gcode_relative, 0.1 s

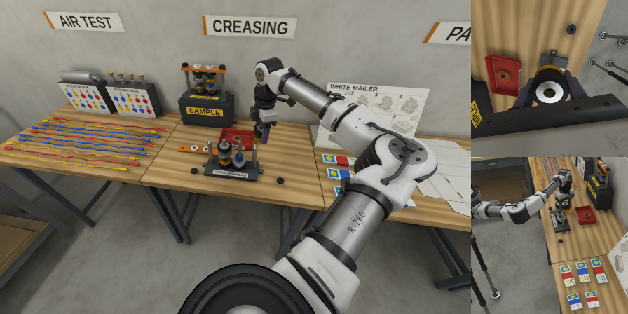R 787 -10 1044, 1 0 -100, -93 -37 -1, 56. Base. Head 8 45. Camera 251 11 1456, 70 10 -71, 14 -99 0

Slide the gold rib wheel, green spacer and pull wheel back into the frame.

G91 G1 X-2.7 Y18.7 Z-2.5 A0.2 B0.0 C-1.9 S45.8
